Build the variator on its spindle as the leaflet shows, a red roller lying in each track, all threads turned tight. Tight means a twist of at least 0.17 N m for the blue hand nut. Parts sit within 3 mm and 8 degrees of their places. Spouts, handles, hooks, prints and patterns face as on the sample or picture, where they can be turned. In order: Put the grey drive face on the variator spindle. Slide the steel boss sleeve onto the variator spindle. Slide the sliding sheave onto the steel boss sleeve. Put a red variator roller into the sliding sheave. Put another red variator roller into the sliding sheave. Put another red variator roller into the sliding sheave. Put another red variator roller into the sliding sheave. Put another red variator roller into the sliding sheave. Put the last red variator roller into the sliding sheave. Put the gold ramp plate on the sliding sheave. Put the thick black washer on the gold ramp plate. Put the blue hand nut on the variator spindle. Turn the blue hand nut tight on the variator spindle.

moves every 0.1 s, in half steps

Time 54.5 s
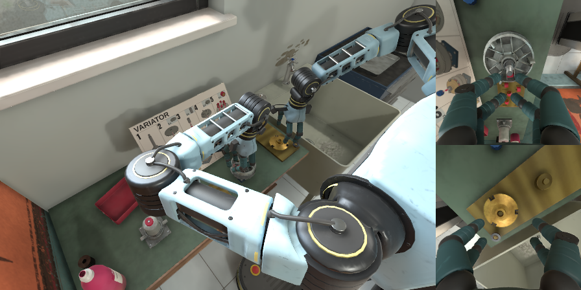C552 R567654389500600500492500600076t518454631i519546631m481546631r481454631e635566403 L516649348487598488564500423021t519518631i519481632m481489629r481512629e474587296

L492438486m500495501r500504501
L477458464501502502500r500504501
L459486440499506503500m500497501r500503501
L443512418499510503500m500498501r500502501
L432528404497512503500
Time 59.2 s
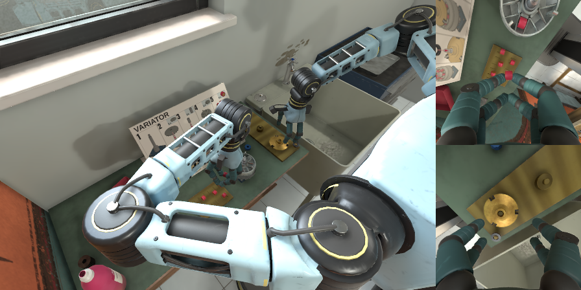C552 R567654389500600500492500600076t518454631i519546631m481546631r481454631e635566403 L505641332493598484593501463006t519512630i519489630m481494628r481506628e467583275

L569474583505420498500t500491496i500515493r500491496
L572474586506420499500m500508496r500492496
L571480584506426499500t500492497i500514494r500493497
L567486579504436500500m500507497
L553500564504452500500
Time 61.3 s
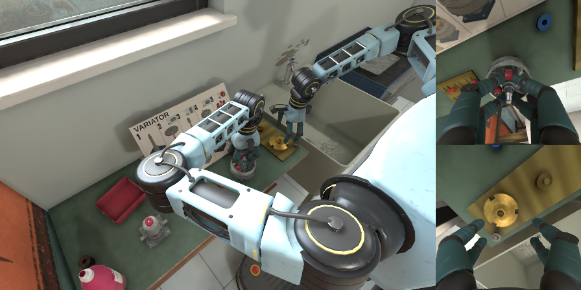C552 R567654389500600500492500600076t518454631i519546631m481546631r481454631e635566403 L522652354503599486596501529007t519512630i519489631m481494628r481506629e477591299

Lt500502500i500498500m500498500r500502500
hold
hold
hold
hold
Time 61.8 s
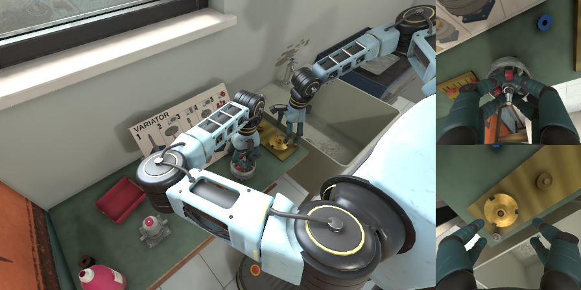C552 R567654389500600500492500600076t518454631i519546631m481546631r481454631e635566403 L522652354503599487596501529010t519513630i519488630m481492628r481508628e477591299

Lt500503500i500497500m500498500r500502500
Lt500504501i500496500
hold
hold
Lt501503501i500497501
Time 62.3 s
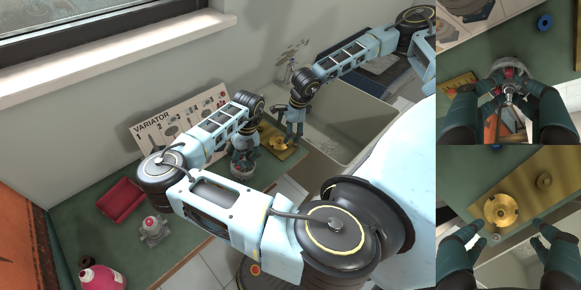C552 R567654389500600500492500600076t518454631i519546631m481546631r481454631e635566403 L522652354503599487596501529014t519515630i519485630m481490629r481510628e477591299

hold
Lt501503501i500498501
hold
L501498497t500503501i500499501
L503484497
L502468495t500503501
L502444495i500501500
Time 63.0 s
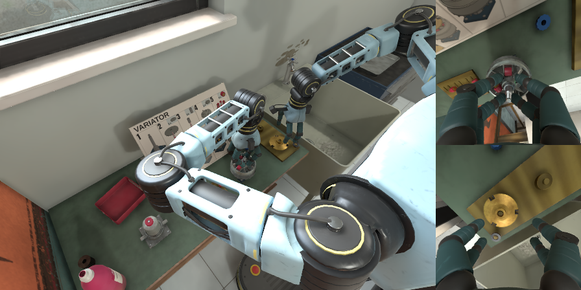C552 R567654389500600500492500600076t518454631i519546631m481546631r481454631e635566403 L523650354503599487596501529018t519518631i519483631m481490629r481510629e476590299

L496432491500498500500t500498500i500501500m500497501r500503501
L483440477499492498500t500498500i500500499m500495502r500505502
L463460462497486499500i500499500m500495502r500506502
L439488444497476497500t499500500m500496502
L424510429495470498500m500497501r500503501
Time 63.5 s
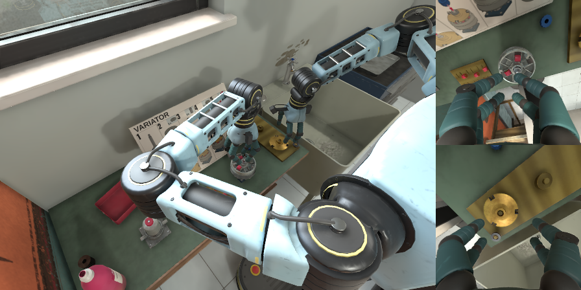C552 R567654389500600500492500600076t518454631i519546631m481546631r481454631e635566403 L518640349505599486594500535017t519516631i519484631m481485630r481515630e472586292

L413524421495462498500r500502501
L412530417495460498500
L412532417494460496500m500499500
L414536418494460496500
L426550428495464498500
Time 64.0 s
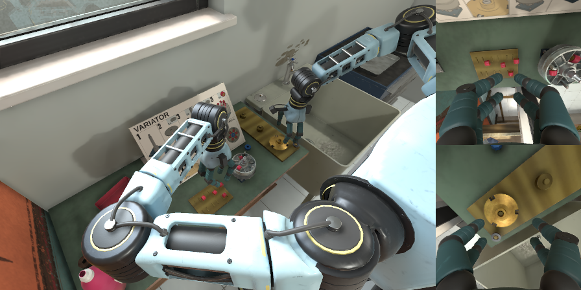C552 R567654389500600500492500600076t518454631i519546631m481546631r481454631e635566403 L499646332512598485580499560017t518517631i519483631m481483631r481517631e467586268

L440560442495470498500
L463562462497480499500
L482550480e501504484
L495532494
L499514498500498500500
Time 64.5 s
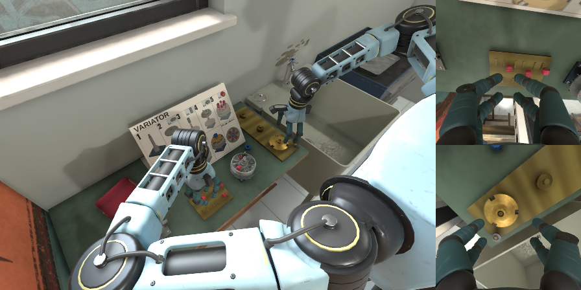C552 R567654389500600500492500600076t518454631i519546631m481546631r481454631e635566403 L491657324515598485571500571017t518517631i519483631m481483631r481517631e467587259

hold
hold
hold
L504512500501498502500
L507526501499496503500
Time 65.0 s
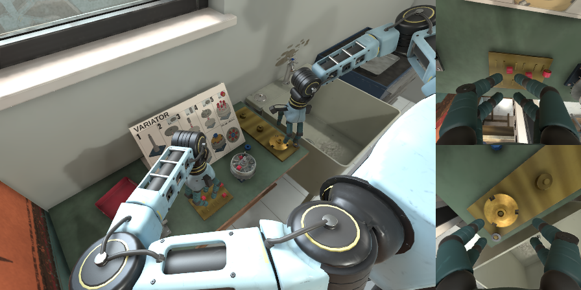C552 R567654389500600500492500600076t518454631i519546631m481546631r481454631e635566403 L491658324515598486570500571017t518517631i519483631m481483631r481517631e467587259

L507532501
L504530500
L501524497
L501518497
L502510499
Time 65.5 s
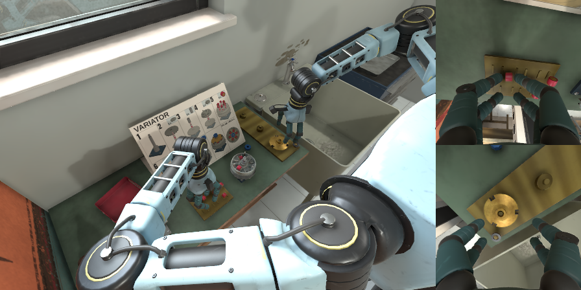C552 R567654389500600500492500600076t518454631i519546631m481546631r481454631e635566403 L492664324515598485569501572017t518517631i519483631m481483631r481517631e467589261

hold
L502502499
Lt500495500i500505500m500505500r500495500
Lt500492497i500512496m500512496r500487495
Lt500496500i500504500m500504500r500496500
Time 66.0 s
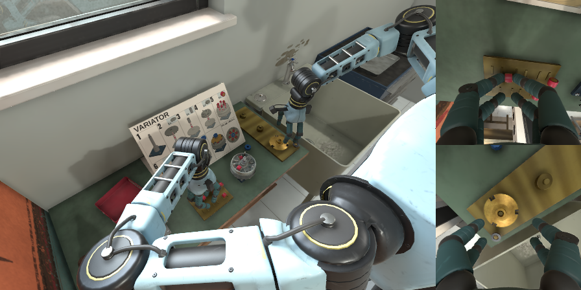C552 R567654389500600500492500600076t518454631i519546631m481546631r481454631e635566403 L492665325515598485569500572010t518513631i519487631m481490630r481510630e467590261

Lt500491497i500513495m500513495r500487495
Lt500484493i500523488m500519490r500481490
Lt500482491i500526485m500522487r500478487
Lt500485493i500523488m500515492r500485491
Lm500514492
Li500522489r500486492
Lt500486494i500521490m500512494r500487493
Lt500487494i500520490r500488493
Li500519491m500511494r500489494
hold
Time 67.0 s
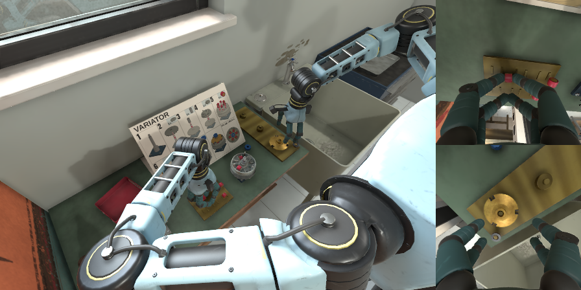C552 R567654389500600500492500600076t518454631i519546631m481546631r481454631e635566403 L492665325515598485569501572010t518513631i519487631m481494628r481505628e467590261

L502490499t500488495m500510495
L502474499500498500500
L504448500503494501500
L510420502503488501500t500488495i500517492m500512494r500488494
L520404511501480502500
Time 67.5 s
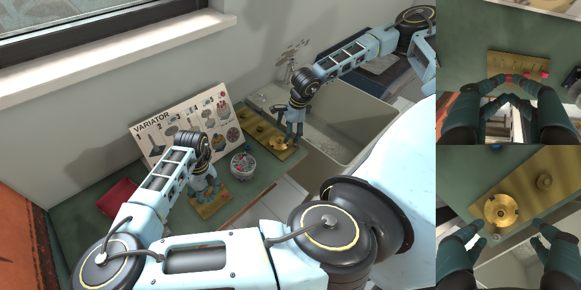C552 R567654389500600500492500600076t518454631i519546631m481546631r481454631e635566403 L492658325515598487567500574006t518512630i519489630m481494628r481505628e467588259

L539398524501474502500t500489496i500516493m500511495r500489495
L562410540501468502500i500515493m500510495r500490495
L584432554501464502500t501490496
L596452562500462500500t501491496i500514494m500508496r500491496e501498585
L603466567500462500500t500492497i500512495m500506497r500493497
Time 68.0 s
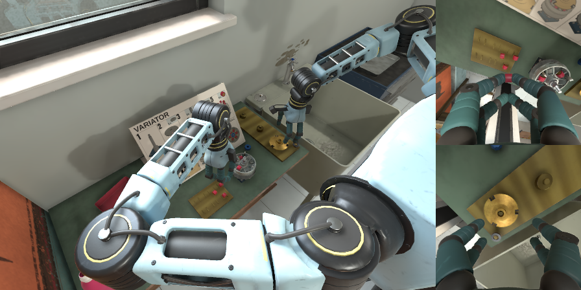C552 R567654389500600500492500600076t518454631i519546631m481546631r481454631e635566403 L507641335516598491546501589006t519511630i519489630m481494628r481506628e466585268

L606472568501462502500t500493498i500511496m500505498r500494498
L608474567503464501500t500494498i500510496r500495498
L602478565503468501500i500509496m500504499
L593488559502472499500t500495498i500508497m500502499r500497499
L574502546502480499500t500497499i500506498m500501500r500499500
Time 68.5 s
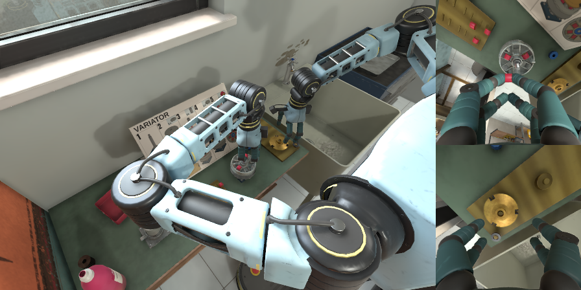C552 R567654389500600500492500600076t518454631i519546631m481546631r481454631e635566403 L526636348516599495526501597007t519512631i519488630m481493629r481506629e471586289

L547518527502486499500t500498499i500504498m500499500r500501500
L523522512i500503499m500498501
L508516503t500498499i500502499r500502500
L502506499t500497499i501505498m500501500r500499500
Lt500495498i501508497m500504498r500496499
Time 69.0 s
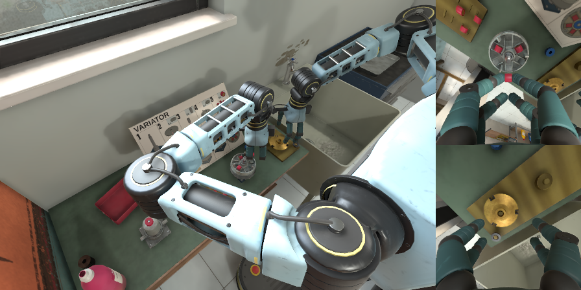C552 R567654389500600500492500600076t518454631i519546631m481546631r481454631e635566403 L532640351517599497520500598008t519512631i519488631m481491630r481508629e474588295

Lt500494498i501511496m500506497r500494498
Li501510496
L499502498m500504498r500496498
L499518498500498500500i501508497m500503499r500497499
L500536500500496500500t500495498i501507497r500498499
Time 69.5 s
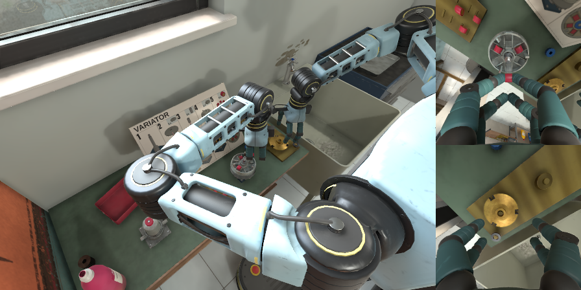C552 R567654389500600500492500600076t518454631i519546631m481546631r481454631e635566403 L532641351517599497519500598007t519512631i519489630m481493629r481506629e474588295

L500546500i501507498m500502500
L500546500t500496499i501506498r500499500
L499540498i501506498m500501500
L501534497t500497499i501506498
L501526497i501504498m500499500r500501500
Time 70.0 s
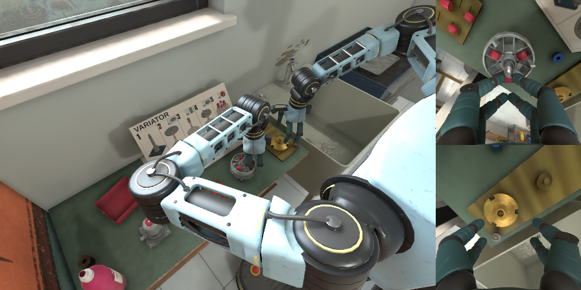C552 R567654389500600500492500600076t518454631i519546631m481546631r481454631e635566403 L532649352517598497518500598008t519512631i519488631m481492630r481507630e474592294

L501520497t500498499i501503499
Lt500499500i500501500
Lt500501500i500499500
Lt500503500i500497500m500497500r500503500
Lt500503500
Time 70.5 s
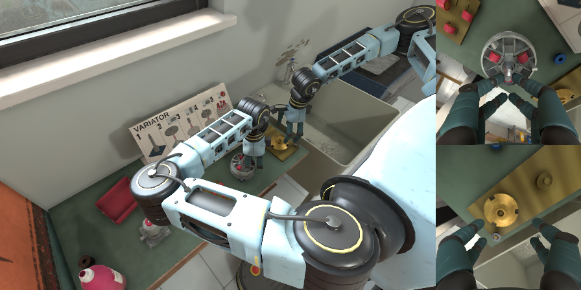C552 R567654389500600500492500600076t518454631i519546631m481546631r481454631e635566403 L532652352517599497518500598009t519513631i519487631m481491630r481508630e475593294

hold
Lm500499500r500501500
Lt500502501i500498501
Lt500503501i500497501
hold
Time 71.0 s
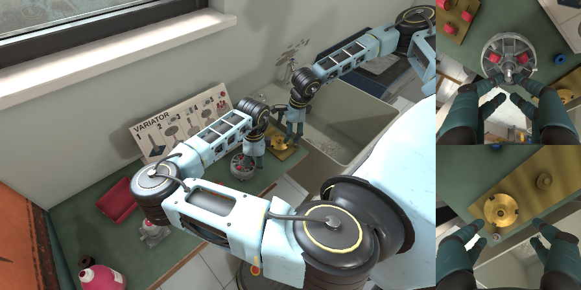C552 R567654389500600500492500600076t518454631i519546631m481546631r481454631e635566403 L532652352517599497518500598012t519514631i519486630m481489630r481510630e475593294

hold
L499486498t500503501i500497501
L497470499t500505501i500495501m500498500r500502500
L496448500500498500500t500503500i500496500
L494434496499494498500t500500499i500499500m500496501r500505501
